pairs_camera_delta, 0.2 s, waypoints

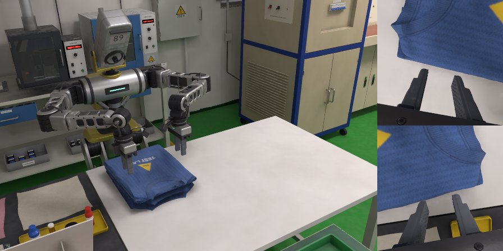R -230 163 1325, 5 91 42, 53 33 -78, 36. L -33 101 1438, 4 91 42, -54 -33 77, 36. Base. Camera 854, -3 -90 -43

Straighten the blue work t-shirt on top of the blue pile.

R: position x=+13 y=+25 z=-12 rotation rx=+0.2 ry=-0.1 rz=+0.1 | L: position x=+16 y=+25 z=-12 rotation rx=+0.2 ry=-0.1 rz=+0.3 | base forward=+0 left=+0 turn_left=+0.0
